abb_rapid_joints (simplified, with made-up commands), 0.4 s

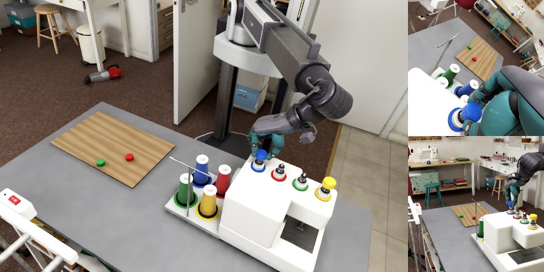R joints -40 93 255 -32 -112 117, 641 367 274, 1 1 -100, 11 -99 -1, 22, tips 13 27 122, 24 64 123, 6 64 122, -7 29 64, -17 31 57. Torso joints 694. Base. Camera 1201 523 798, -65 -39 -65, -56 82 6
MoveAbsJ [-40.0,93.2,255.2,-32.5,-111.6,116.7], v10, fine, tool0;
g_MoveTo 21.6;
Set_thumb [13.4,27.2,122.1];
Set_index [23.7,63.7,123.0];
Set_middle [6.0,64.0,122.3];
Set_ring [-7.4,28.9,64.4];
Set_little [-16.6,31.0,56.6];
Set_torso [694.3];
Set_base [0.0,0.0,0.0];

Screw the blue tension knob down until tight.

MoveAbsJ [-40.5,93.3,237.7,-34.9,-106.3,107.5], v200, fine, tool0;
g_MoveTo 24.2;
Set_thumb [12.8,26.3,122.1];
Set_index [23.7,64.7,123.0];
Set_middle [6.0,64.9,122.3];
Set_little [-16.5,31.1,57.8];
Set_base [0.0,-0.1,0.0];
